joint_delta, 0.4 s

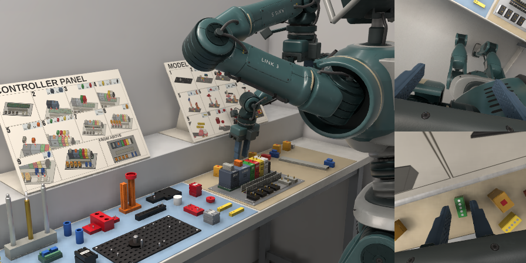R joints 84 44 -109 88 -104 63 -114, 526 -260 845, 17 -5 -98, -28 -96 0, 31. L joints 118 43 -56 140 -35 103 -70, 165 154 1195, 0 0 -100, 0 -100 0, 110. Torso joints 423. Base. Camera -240 1248 1416, 52 -81 -28, -84 -54 0

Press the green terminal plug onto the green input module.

R471486494476485474504500
